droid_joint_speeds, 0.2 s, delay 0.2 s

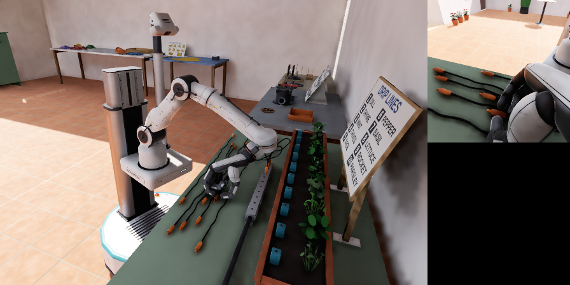R joints -11 34 83 -74 123 142, 597 -77 808, 19 -48 -86, -93 -37 0, 5, tips 24 47 155, 25 86 157, 9 61 105, -14 57 94, -30 56 84. Torso joints 306. Base. Camera 1108 -687 1420, -60 68 -43, 74 67 3

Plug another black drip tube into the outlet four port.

[0.00, 0.04, -0.02, 0.02, -0.02, 0.03, 0.96, 0.000, 0.000, 0.000, 0.000, 0.000, 0.000, 0.000, 0.000, 0.000, 0.000, 0.000, 0.000, 0.000, 0.000, 0.000, 0.000, 0.000, 0.000, 0.00]
